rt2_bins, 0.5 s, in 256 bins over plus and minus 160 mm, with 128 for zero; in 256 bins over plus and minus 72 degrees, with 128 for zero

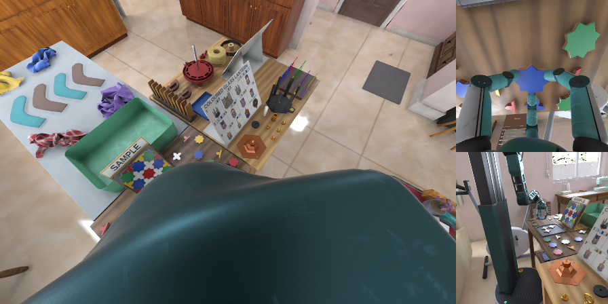R 163 351 49, 0 1 -100, -99 10 0, 48, tips 0 -33 152, 27 16 152, -28 16 152. Base. Camera 84 -23 850, 37 -16 -91, -40 -92 0

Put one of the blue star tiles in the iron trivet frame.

0 164 53 131 127 128 135 198 128 128 128 128 128 128 128 128 128 128 128 128
